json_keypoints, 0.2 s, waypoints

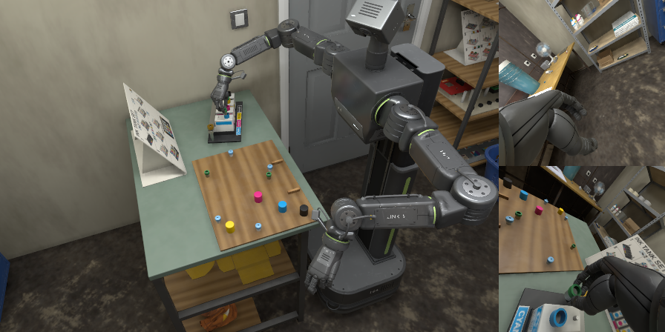R 474 -448 165, 0 1 -100, 72 69 1, 10, tips 12 27 104, 21 52 106, 5 46 104, -9 35 47, -18 35 42. L 471 487 231, 0 0 -100, -82 -57 0, 39, tips 13 -13 105, 20 -65 106, 6 -65 105, -9 -34 56, -18 -33 50. Base. Camera 733 930 1127, -18 -70 -69, -95 31 -7
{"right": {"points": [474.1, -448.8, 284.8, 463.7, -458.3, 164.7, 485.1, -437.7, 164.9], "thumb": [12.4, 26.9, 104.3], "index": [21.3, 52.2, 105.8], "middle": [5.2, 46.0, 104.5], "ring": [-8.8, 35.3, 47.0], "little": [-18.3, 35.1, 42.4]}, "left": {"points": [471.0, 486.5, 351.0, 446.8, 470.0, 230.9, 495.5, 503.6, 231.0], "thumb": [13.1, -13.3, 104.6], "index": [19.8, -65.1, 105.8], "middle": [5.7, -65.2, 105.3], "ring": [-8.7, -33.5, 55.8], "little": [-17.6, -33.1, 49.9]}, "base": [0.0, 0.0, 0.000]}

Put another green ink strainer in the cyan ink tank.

{"right": {"points": [464.6, -475.4, 274.1, 457.6, -481.8, 154.1, 471.8, -467.8, 154.1], "thumb": [14.3, 40.6, 99.7], "index": [18.4, 40.2, 101.8], "middle": [5.1, 43.1, 103.2], "ring": [-8.9, 35.5, 46.9], "little": [-17.9, 35.1, 42.3]}, "left": {"points": [471.3, 486.5, 350.8, 446.9, 469.9, 230.8, 495.9, 503.7, 230.9], "thumb": [13.2, -13.4, 104.6], "index": [19.8, -64.9, 105.8], "middle": [5.8, -65.9, 105.4], "ring": [-8.7, -33.4, 55.7], "little": [-18.0, -33.2, 49.2]}, "base": [-0.1, 0.0, 0.000]}
